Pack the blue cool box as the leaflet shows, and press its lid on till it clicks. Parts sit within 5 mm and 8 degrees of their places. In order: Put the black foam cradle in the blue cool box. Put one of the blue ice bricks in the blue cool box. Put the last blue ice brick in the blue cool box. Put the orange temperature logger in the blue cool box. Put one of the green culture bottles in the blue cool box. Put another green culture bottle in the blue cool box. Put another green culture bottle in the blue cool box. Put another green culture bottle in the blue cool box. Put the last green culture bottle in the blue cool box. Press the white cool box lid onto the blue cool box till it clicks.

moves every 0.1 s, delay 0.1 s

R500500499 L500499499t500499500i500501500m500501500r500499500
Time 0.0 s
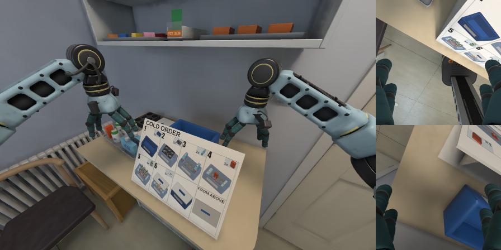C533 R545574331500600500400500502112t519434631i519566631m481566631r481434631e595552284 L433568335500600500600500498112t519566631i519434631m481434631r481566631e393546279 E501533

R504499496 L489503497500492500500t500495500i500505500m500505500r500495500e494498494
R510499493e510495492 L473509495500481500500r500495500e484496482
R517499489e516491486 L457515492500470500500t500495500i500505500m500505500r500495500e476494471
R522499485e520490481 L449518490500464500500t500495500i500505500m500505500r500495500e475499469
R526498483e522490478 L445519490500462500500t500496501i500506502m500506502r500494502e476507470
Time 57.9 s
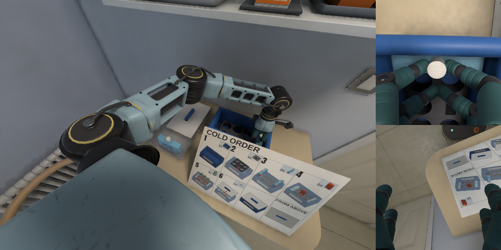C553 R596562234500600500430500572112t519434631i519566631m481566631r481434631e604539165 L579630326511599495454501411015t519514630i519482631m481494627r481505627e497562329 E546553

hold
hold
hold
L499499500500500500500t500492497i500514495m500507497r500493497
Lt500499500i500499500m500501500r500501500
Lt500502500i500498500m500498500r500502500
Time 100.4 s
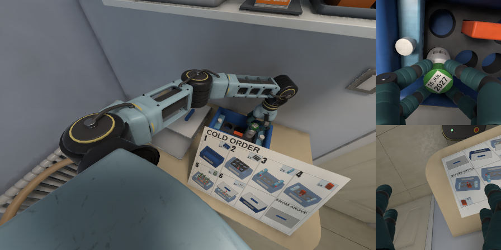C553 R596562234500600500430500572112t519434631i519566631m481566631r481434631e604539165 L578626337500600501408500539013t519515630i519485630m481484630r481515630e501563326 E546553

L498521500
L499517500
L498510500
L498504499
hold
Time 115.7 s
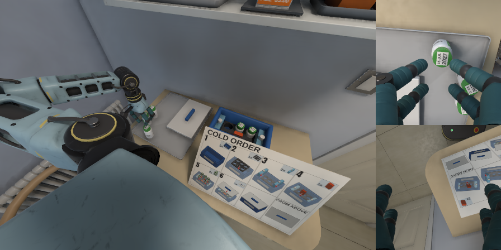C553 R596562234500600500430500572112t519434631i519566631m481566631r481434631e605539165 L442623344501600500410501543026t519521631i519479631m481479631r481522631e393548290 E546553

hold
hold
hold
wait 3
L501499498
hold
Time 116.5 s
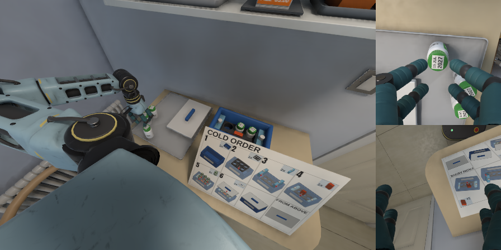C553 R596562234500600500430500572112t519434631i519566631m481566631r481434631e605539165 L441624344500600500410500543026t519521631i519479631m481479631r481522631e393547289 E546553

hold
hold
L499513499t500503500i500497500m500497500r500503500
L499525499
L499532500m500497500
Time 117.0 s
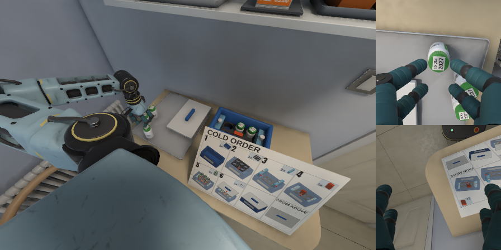C553 R596562234500600500430500572112t519434631i519566631m481566631r481434631e605539165 L441626344500600500410500543029t519523631i519478631m481478631r481523631e393547289 E546553

L499531500
L500526499
L500519499e503505509
L500511498e502504505
Le500503500
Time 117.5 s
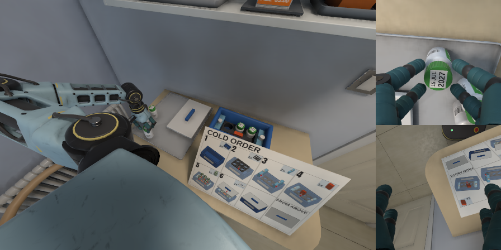C553 R596562234500600500430500572112t519434631i519566631m481566631r481434631e605539165 L441638344500600499410500543032t519524631i519476631m481476631r481525631e394548294 E546553

hold
hold
hold
Lt500494500i500507500m500506500r500494500
Lt500488500i500512500m500512500r500488500
Lt500495500i500504500m500504500r500496500
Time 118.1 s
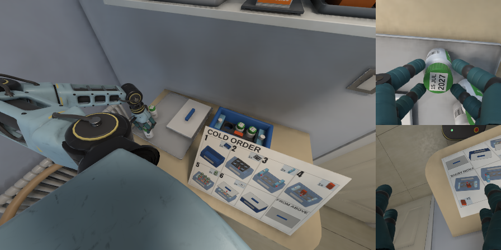C553 R596562234500600500430500572112t519434631i519566631m481566631r481434631e605539165 L441638344500600500410500543030t519523631i519477631m481477631r481524631e394548295 E546553

Lt500496499i500508498m500508498r500492498
Lt499494497i500511495m500511495r500489495
Lt499492497i500513495m500513495r500487495
L500498499
L500490499t500494498
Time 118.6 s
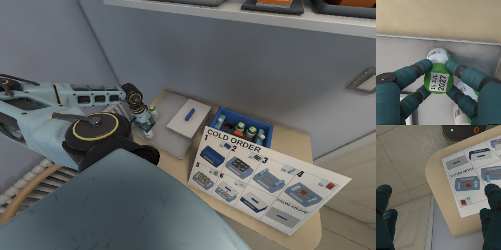C553 R596562234500600500430500572112t519434631i519566631m481566631r481434631e605539165 L441638344500600500410500543014t519515630i519485630m481485630r481516630e394548295 E546553

L501479499
L503464499
L506452499
L513444500e498500493
L521441500500501501500e501503504
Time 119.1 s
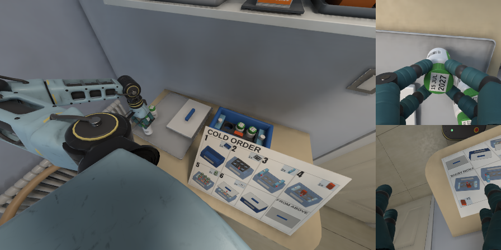C553 R596562234500600500430500572112t519434631i519566631m481566631r481434631e605539165 L442627344500600500410500543013t519515630i519485630m481485630r481516630e393547291 E546553

L534445501e505505519
L545452502500502500500e511507534
L556466502499503500500
L562477503
L566488503500502500500
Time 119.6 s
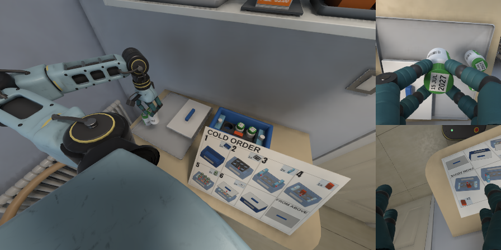C553 R596562234500600500430500572112t519434631i519566631m481566631r481434631e605539165 L458606345499600500411499545013t519515630i519485630m481485630r481516630e396549300 E546553

L568495502500502499500
L569498502500502499500
L569499501500502499500
L569499502501502499500
L568500502501503499500
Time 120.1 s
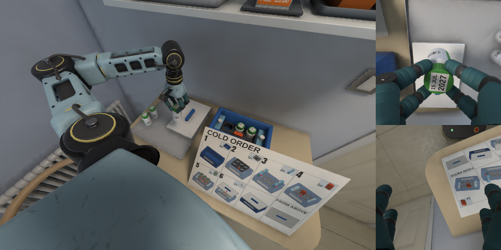C553 R596563234500600500430500572112t519434631i519566631m481566631r481434631e604539165 L487603347499600499412499548013t519515630i519485630m481485630r481516630e415553325 E546553

L568500502
L568499502501502499500
L569499502501502499500e565505520
L569499502501502499500e567502514
L568500502501503499500
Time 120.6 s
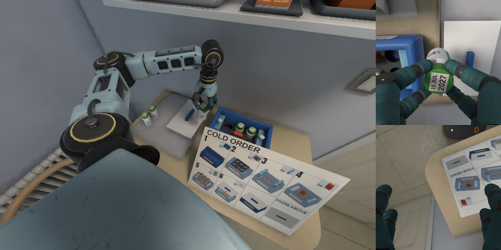C553 R596563234500600500430500572112t519434631i519566631m481566631r481434631e604539165 L517603348498600500414499551013t519515630i519485630m481485630r481516630e442557339 E546553

L567501502
L564508502501502499500
L557517503501502498500
L542531502
L526541502
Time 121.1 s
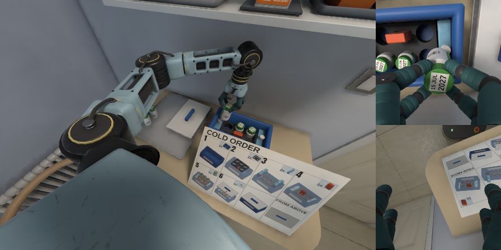C553 R596562234500600500430500572112t519434631i519566631m481566631r481434631e604539165 L546606350498600499416499554013t519515630i519485630m481485630r481516630e471558340 E546553

L511543501
L503536501
L499523500
L498511500
hold
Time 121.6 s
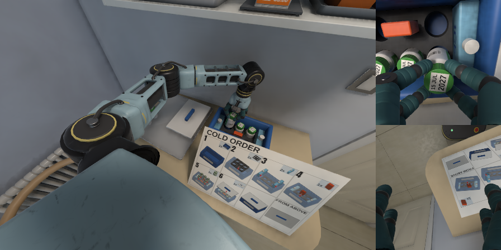C553 R596562234500600500430500572112t519434631i519566631m481566631r481434631e604539164 L553621350499600500416500554013t519515630i519485630m481485630r481516630e477564338 E546553

hold
hold
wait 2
L498499500
L498499501
hold
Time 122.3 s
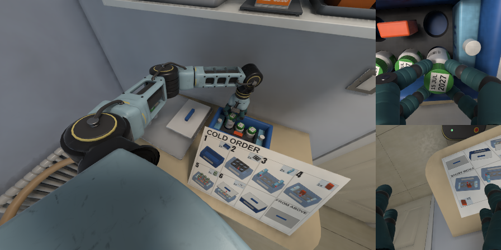C553 R596562234500600500430500572112t519434631i519566631m481566631r481434631e604539165 L553622350500600500416500554013t519515630i519485630m481485630r481516630e477565338 E546553

hold
hold
L499503499
L500507499m499509497
L500510499
L499512499
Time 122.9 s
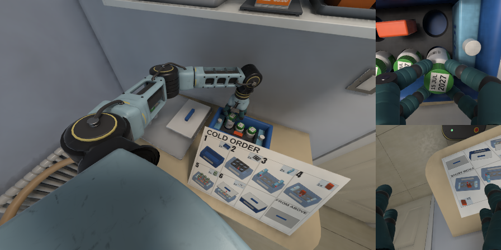C553 R596562234500600500430500572112t519434631i519566631m481566631r481434631e604539165 L553623351500600500416500554013t519515630i519485630m481485630r481516630e477565338 E546553

L498517499
L498522499
L499521500
L499518500
L499510500
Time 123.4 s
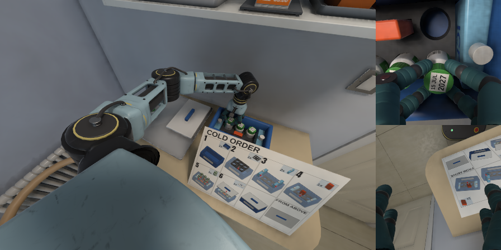C553 R596562234500600500430500572112t519434631i519566631m481566631r481434631e604539165 L553631351500600500416500554013t519515630i519485630m481485630r481516630e477568337 E546553

L499504499
hold
hold
hold
L499500499500501500500t500496498i500508497m500507497r500491497
L499499499t500498499i500503499m500502499r500497499
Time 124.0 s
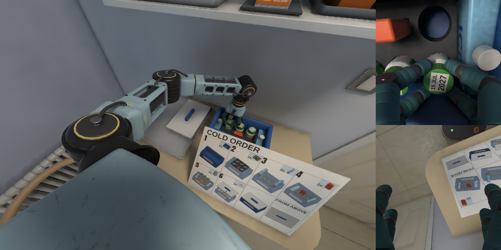C553 R596562234500600500430500572112t519434631i519566631m481566631r481434631e604539165 L553634351500600500416500554013t519515630i519485630m481485630r481516630e478569337 E546553

Lt500501500i500499500m500499500r500501500
L499497500t500503500i500497500m500497500r500503500
L497489500t500504500i500497500m500497500r500503500
L494478501
L485467503500505500500t500501500
